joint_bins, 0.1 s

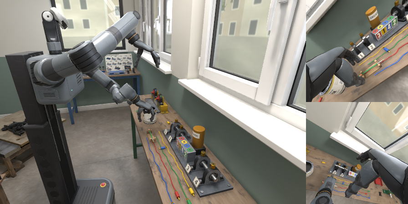R joints 95 55 -55 96 -105 94 -121, 542 -31 480, 0 0 -100, 100 0 0, 96, tips 17 -13 122, 29 106 123, 6 107 125, -18 107 121. L joints 38 23 -62 106 9 -95 81, 527 -14 134, -1 1 -100, -99 -17 1, 53, tips 17 -12 124, 27 -81 125, 6 -82 125, -13 -40 66. Torso joints 722. Base. Camera 543 -993 651, 3 93 -38, 100 -4 -1

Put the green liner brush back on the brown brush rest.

128 128 128 128 128 128 128 255 128 128 128 128 128 128 128 128 128 128 128 128 128 128 128 129 128 127 128 145 128 128 128 128 128 128 128 128 128 128 128 128 128 128 128 128
